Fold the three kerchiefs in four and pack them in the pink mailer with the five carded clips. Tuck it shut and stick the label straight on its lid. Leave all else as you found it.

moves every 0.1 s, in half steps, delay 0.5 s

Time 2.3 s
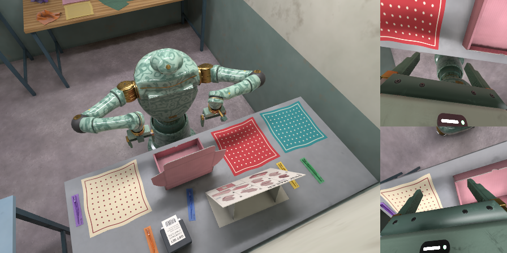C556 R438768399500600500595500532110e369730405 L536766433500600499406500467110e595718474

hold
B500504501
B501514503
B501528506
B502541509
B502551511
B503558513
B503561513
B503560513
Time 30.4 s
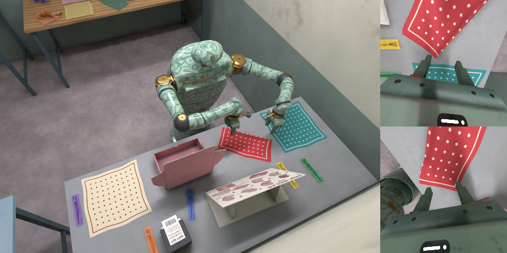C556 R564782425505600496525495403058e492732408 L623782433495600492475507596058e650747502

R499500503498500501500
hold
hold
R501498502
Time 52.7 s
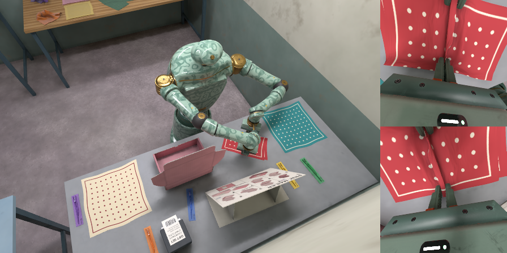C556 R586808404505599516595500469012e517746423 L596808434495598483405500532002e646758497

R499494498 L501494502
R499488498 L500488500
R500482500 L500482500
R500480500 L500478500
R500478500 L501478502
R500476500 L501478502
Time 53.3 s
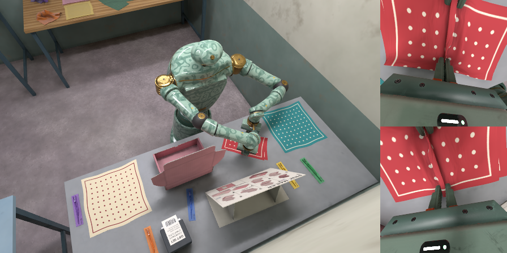C556 R586808404505599516595500469011e517746423 L596808434495598484405500532002e646758497

R498474501 L500474500
R497472499 L498472501
R499470498 L498468501
R500466500 L501466502
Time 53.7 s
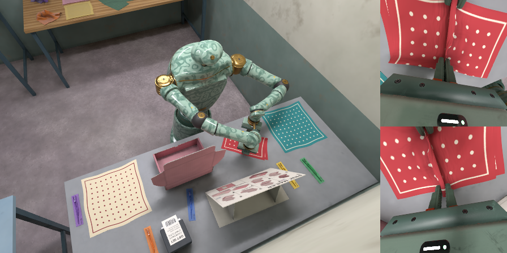C556 R586804404505599516595500469011e517744422 L596804433495599484405500532002e646756496

R500464500 L501464502
R499462498 L501462502
R500462500 L498462501
R498476501 L498476501
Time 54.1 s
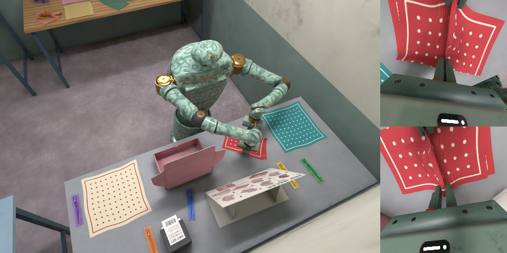C556 R586798404505599516595500469011e516740422 L596798433495598484405500532002e647751496

hold
R499500498
hold
hold
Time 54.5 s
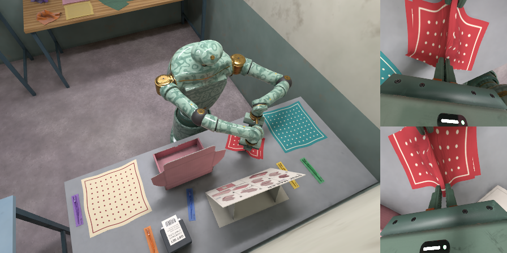C556 R586790404505599516595500469011e516735422 L596790434495598483405500532002e647746495

hold
R497476504500504500500 L499476503500502500500
R496454505500506500500 L498452505500504500500
R491440505500506500500 L497442506500506500500
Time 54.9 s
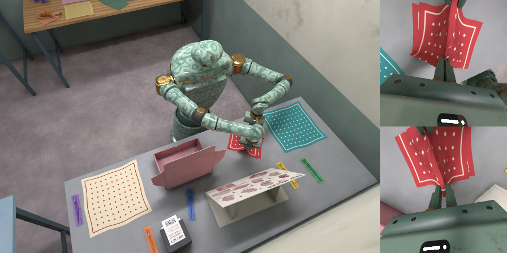C556 R586789404505599516595500469011e516735422 L596789434495598484405500532002e647745495

R489444506500506500500 L495446507500508500500
R487448505500506500500e481476490 L496450505500508500500e497474495
R484452504500506500500 L495450503502506499500e496476493
R484456504500508500500 L494454501502506499500
R481456503500510500500 L491458500499508498500
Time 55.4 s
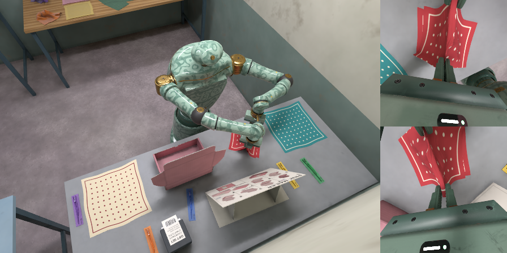C556 R585783405506599516594500466011e515730421 L595782434494598483406500533002e647741495

R475460504499512498500 L487462497499512498500
R468462503496514497500 L484462495498516496500
R460462501498516496500 L475462490498516496500
R453462500498516496500 L468464490498516496500
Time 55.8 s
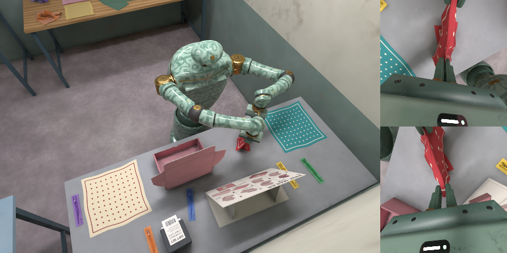C556 R583773406507598516593500463011e512726420 L594773435493598484407500537002e647737494

R445464497498516496500 L461466486498516496500
R439466495499516498500 L456468484496518497500
R436468495499518498500 L452468482496518497500
R436472493498518496500 L452472482498516496500
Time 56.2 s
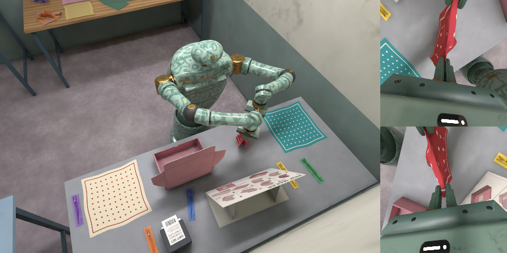C556 R578765406509599514589498455011e505721416 L592765434494598484411502545002e645731492

R434476489498516496500 L452476482498516496500
R435480487498516496500 L451480480496516497500
R440484484496516497500 L452484482496516497500
R443486482496514497500 L454488481495516496500e464496465
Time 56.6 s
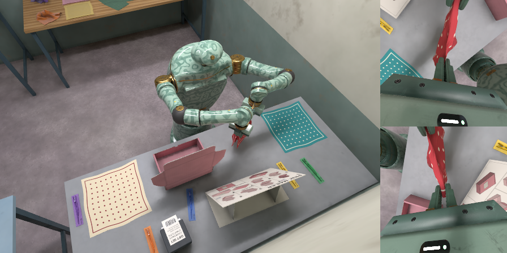C556 R566757406514598511582495444011e487717410 L583757431494598483418505557002e638724483

R444488479495514496500 L455490478493514495500e464502465
R445490477493514495500 L453490475493514495500
R442492476493514495500 L451492471493514495500
R440492475493512495500 L450492469492514493500
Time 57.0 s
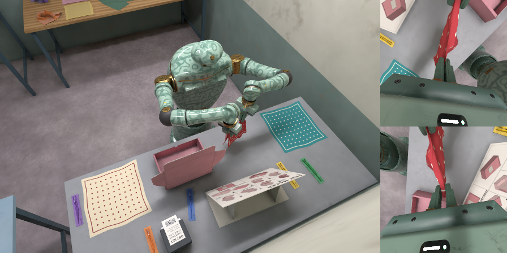C556 R552752404518598507575491434011e472716407 L573752426494598482425508566002e631720476

R439492473493512495500 L451494467490512494500
R441492472491514496500 L452494464490512494500
R441494472491514496500 L451494462493514495500
R441494472493514495500 L451494462493514495500
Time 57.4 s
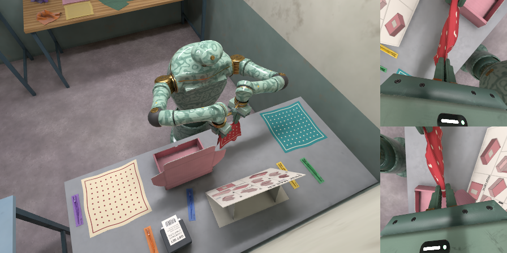C556 R542750400521598502568487428011e463717407 L564750422496598479432513572002e624720470

R441494472493514495500 L451494462490514494500e447514471
R443494473493514495500 L453496461490514494500e449514475
R445496477491512496500 L455498460490512494500e448512477
R447498476491512496500 L457498461490512494500
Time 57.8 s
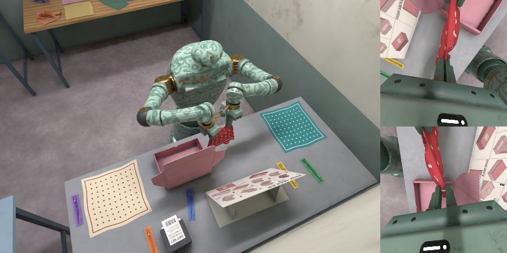C556 R528748395526596493559479422011e446718409 L553749414498596473441520578002e611719462

R448498473491510496500 L457498461491510496500
R449498470493508495500 L456500458491508496500
R449500466492506497500 L454502454491506496500
R450504460492506497500 L453502452489506497500
